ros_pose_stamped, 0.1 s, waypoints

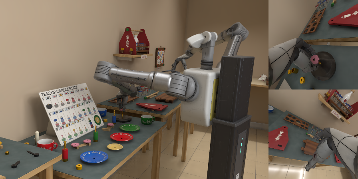R 503 -487 331, 0 0 -100, 100 0 0, 104, tips 9 -10 133, 25 112 135, 7 113 135, -11 113 131. L 653 -11 78, 0 0 -100, -87 49 0, 33, tips 14 -24 134, 26 -73 135, 7 -73 135, -11 -47 60. Base. Camera -585 1363 570, 63 -76 -19, -76 -65 5
right_pose: {position: {x: 0.5028, y: -0.4867, z: 0.3311}, orientation: {x: -0.707, y: -0.707, z: 0.000, w: 0.002}}
right_gripper: {position: 0.1037}
right_thumb: {thumb_x: 0.0088, thumb_y: -0.0100, thumb_z: 0.1331}
right_index: {index_x: 0.0249, index_y: 0.1122, index_z: 0.1349}
right_middle: {middle_x: 0.0065, middle_y: 0.1127, middle_z: 0.1353}
right_ring: {ring_x: -0.0114, ring_y: 0.1131, ring_z: 0.1314}
left_pose: {position: {x: 0.6530, y: -0.0115, z: 0.0784}, orientation: {x: -0.505, y: 0.863, z: 0.001, w: 0.002}}
left_gripper: {position: 0.0328}
left_thumb: {thumb_x: 0.0143, thumb_y: -0.0244, thumb_z: 0.1342}
left_index: {index_x: 0.0257, index_y: -0.0734, index_z: 0.1353}
left_middle: {middle_x: 0.0067, middle_y: -0.0733, middle_z: 0.1354}
left_ring: {ring_x: -0.0108, ring_y: -0.0469, ring_z: 0.0602}
base: {forward: 0.0000, left: 0.0000, turn_left: 0.000}

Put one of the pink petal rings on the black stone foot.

right_pose: {position: {x: 0.5024, y: -0.4866, z: 0.3312}, orientation: {x: -0.707, y: -0.707, z: 0.000, w: 0.001}}
left_pose: {position: {x: 0.6530, y: -0.0115, z: 0.0743}, orientation: {x: -0.505, y: 0.863, z: 0.001, w: 0.002}}
left_gripper: {position: 0.0185}
left_thumb: {thumb_x: 0.0157, thumb_y: -0.0428, thumb_z: 0.1302}
left_index: {index_x: 0.0240, index_y: -0.0634, index_z: 0.1324}
left_middle: {middle_x: 0.0062, middle_y: -0.0651, middle_z: 0.1327}
left_ring: {ring_x: -0.0108, ring_y: -0.0463, ring_z: 0.0603}
base: {forward: -0.0001, left: 0.0002, turn_left: 0.000}
